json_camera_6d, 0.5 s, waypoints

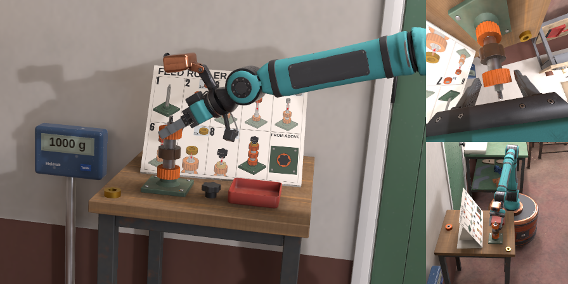R -101 -29 1655, -80 45 39, -33 21 -92, 73. Base. Camera 528, 6 -97 -24
{"arm": {"position": [-0.101, -0.029, 1.655], "rotation": [0.497, 0.868, 0.017, -0.330, 0.207, -0.921], "gripper": 0.073}, "base": [0.000, 0.000, 0.000]}

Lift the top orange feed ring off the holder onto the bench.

{"arm": {"position": [-0.103, -0.028, 1.655], "rotation": [0.495, 0.869, 0.018, -0.330, 0.207, -0.921], "gripper": 0.033}, "base": [0.000, 0.000, 0.000]}
